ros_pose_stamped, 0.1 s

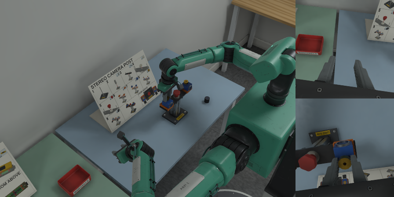R 573 -38 208, 0 0 -100, -1 100 0, 25. L 501 389 257, 74 -7 -67, -9 -100 0, 40. Base. Camera -154 943 1444, 46 -53 -71, -75 -66 0
right_pose: {position: {x: 0.5725, y: -0.0377, z: 0.2077}, orientation: {x: 0.006, y: -1.000, z: 0.001, w: 0.001}}
right_gripper: {position: 0.0248}
left_pose: {position: {x: 0.5008, y: 0.3886, z: 0.2570}, orientation: {x: 0.913, y: -0.043, z: 0.405, w: 0.019}}
left_gripper: {position: 0.0396}
base: {forward: 0.0000, left: 0.0000, turn_left: 0.000}

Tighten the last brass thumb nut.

right_pose: {position: {x: 0.5732, y: -0.0377, z: 0.2078}, orientation: {x: -0.227, y: -0.974, z: -0.001, w: -0.002}}
right_gripper: {position: 0.0115}
left_pose: {position: {x: 0.5010, y: 0.3887, z: 0.2568}, orientation: {x: 0.913, y: -0.044, z: 0.405, w: 0.018}}
